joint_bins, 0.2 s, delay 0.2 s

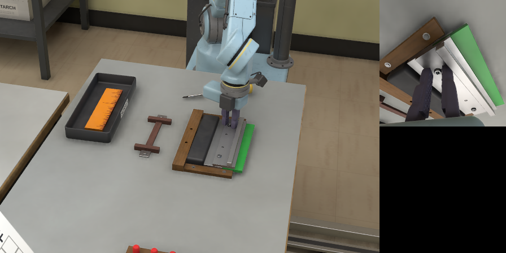R joints -21 27 -11 106 -8 56 14, 528 111 30, 0 1 -100, 38 93 1, 14. Torso joints 412. Camera 1795 258 903, -80 -16 -57, -21 98 3

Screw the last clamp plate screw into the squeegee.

136 128 139 128 122 128 88 51 128
